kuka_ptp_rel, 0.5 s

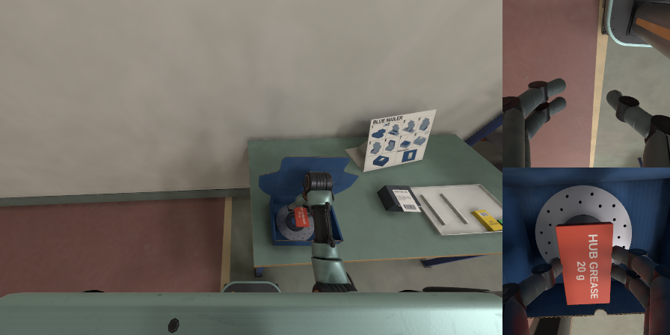R joints 2 -5 106 -6 -109 89, 422 -213 911, 0 0 -100, 0 -100 0, 50, tips 0 -34 145, 12 33 146, -12 33 146. L joints -64 8 91 7 -40 90, -144 286 701, -24 0 -97, 0 -100 0, 44, tips 0 31 145, 12 -30 147, -12 -30 147. Torso joints 840. Base. Head 0 52. Camera 126 2 1596, 62 0 -78, 0 -100 0

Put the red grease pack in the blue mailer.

R: PTP_REL {A1 -1.15, A2 0.13, A3 -10.44, A4 0.37, A5 11.52, A6 1.26}
R: GRIP(34.9)
L: PTP_REL {A1 0.05, A2 0.11, A3 -0.08, A4 0.19, A5 0.03, A6 -0.08}
L: GRIP(44.5)
